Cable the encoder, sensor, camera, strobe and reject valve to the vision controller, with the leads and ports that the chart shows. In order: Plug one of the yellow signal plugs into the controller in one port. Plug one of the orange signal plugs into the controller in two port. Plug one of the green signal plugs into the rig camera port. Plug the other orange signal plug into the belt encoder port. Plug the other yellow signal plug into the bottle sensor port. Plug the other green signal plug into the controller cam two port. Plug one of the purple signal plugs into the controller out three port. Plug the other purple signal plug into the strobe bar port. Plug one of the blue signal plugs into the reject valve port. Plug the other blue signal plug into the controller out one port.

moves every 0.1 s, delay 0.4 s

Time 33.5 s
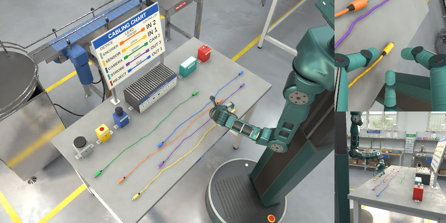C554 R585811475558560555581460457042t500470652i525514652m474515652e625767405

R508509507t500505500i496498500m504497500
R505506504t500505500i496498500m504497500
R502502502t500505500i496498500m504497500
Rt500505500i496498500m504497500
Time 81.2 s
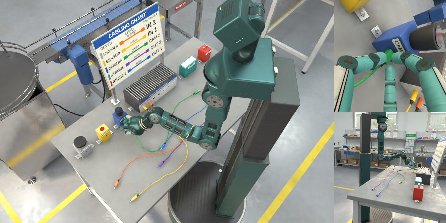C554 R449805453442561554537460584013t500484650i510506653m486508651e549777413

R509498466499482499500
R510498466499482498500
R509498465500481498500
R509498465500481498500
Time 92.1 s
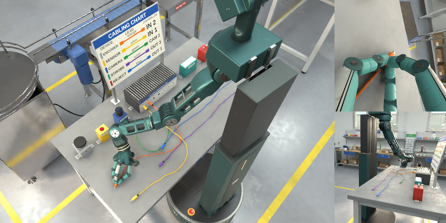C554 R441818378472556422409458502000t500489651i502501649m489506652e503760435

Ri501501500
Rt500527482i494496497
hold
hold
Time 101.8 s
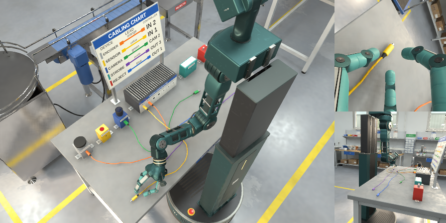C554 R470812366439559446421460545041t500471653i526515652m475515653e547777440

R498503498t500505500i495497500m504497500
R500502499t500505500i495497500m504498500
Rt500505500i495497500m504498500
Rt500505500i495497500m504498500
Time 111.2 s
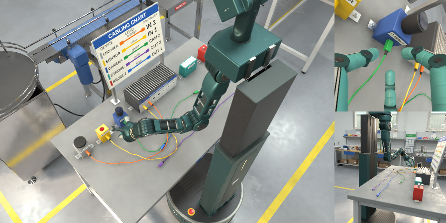C554 R451798445473564572570462560042t500471652i525515653m475515652e537775438

hold
B496500504
B485500515
B470499532
B457498549
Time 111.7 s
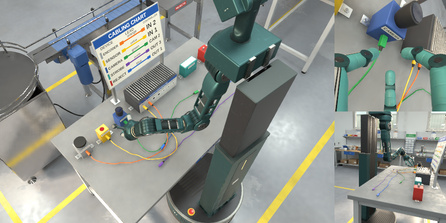C554 R454798446476564573573462557042t500471652i525515653m475515652e538776438

R503498494501500500500 B448497558
B446497559
B449497555
B458497546
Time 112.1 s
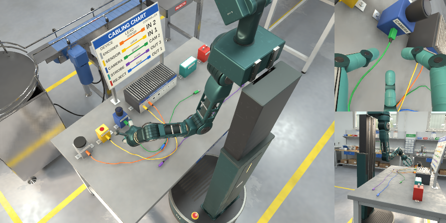C554 R456798438473565571570462560042t500471652i525515653m475515652e542776432

B470498533
R498501503 B485499515
R498501503
hold
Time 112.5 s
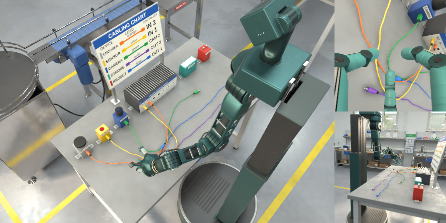C554 R474797397461564566558461572042t500471652i525515653m475515652e556775411

hold
hold
hold
hold
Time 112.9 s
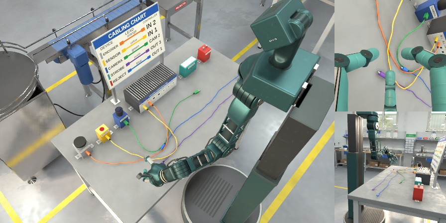C554 R479797389458564564555462574042t500471652i525515653m475515652e563776404

hold
hold
R503500509500503500500 B500500500
R508500517500506500500
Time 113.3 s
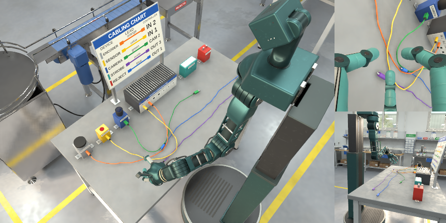C554 R479798390458564564555462574042t500471652i525515653m475515652e562776404

R512500528500510500500
R515499537500513500500
R518500543499515500500
R519500546499516500500
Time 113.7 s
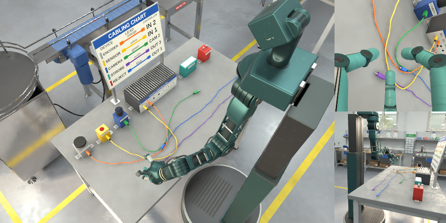C554 R480798393460564565557462573042t500471652i525515653m475515652e563776405

R519500547500517500500
R519500547501517500500
R520500547500517500500
R520500547500517500500
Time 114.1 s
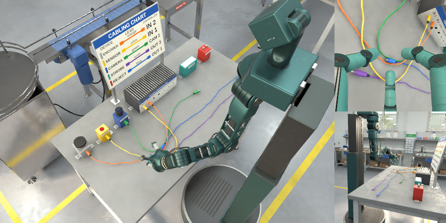C554 R488798409474565571570463560042t500471652i525515653m475515652e568777410

R520500548500517499500
R519500548500517499500
R519501547501517500500
R519502547502517500500
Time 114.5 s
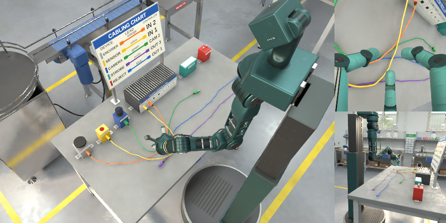C554 R496798428490566575582463543042t500471652i525515653m475515652e574777414

R519503548502516500500
R518503547502516500500
R518503547502517499500
R518504548502517499500
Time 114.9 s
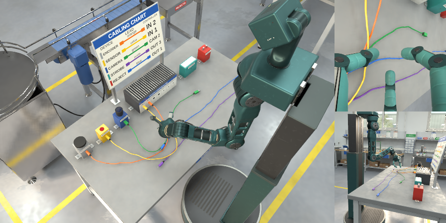C554 R507798452513566574591462517042t500471652i525515653m475515652e577777415

R518504548502516499500
R518504548502516499500
R519504549502516499500
R518504549502516499500
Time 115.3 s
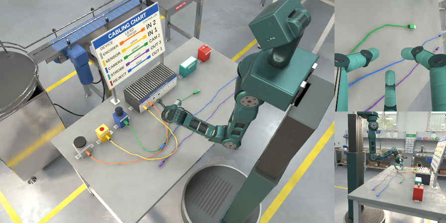C554 R516800472533564569592461493042t500471652i525515653m475515652e575777415

R517505547502516499500
R517508543502515499500
R514513532502512499500
R510518521502509499500
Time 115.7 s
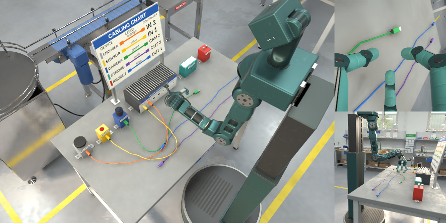C554 R526802493550562560586460469042t500471652i525515653m475515652e567777419

R506518512501506499500
R504515505501503500500
R501508502501501500500
hold
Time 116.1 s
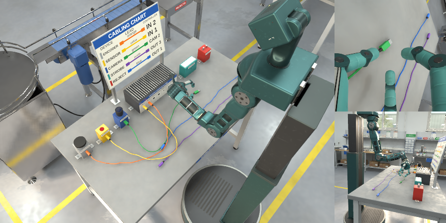C554 R533806509563560549577460450042t500471652i525515653m475515652e560775428

hold
hold
R507505504500500501500t500504500i495497500m504498500
R513510508499501501500
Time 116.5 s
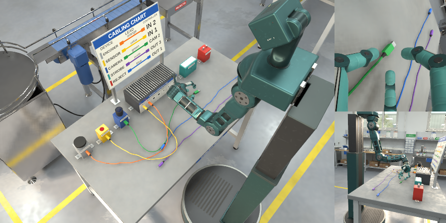C554 R535812512566559546574460446042t500471652i525515653m475515652e559774431

R515511509499501501500t500504500m504498500
R513509509t500504500i495497500m504498500
R509507506t500504500i495497500m504498500
R505505504t500504500m504498500
R502504502t500504500i495497500m504498500
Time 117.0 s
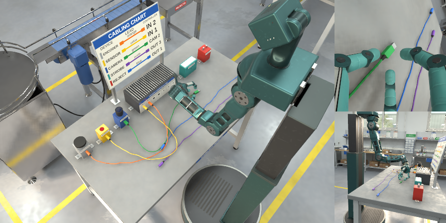C554 R538814513566560546574460446036t500473652i522513653m477513652e560774431

R501503500t500504500i495497500m504498500
R500503500t500504500i495497500m504498500
R500504500t500504501i495497500m504497500
Rt500504501i495497500m504498500
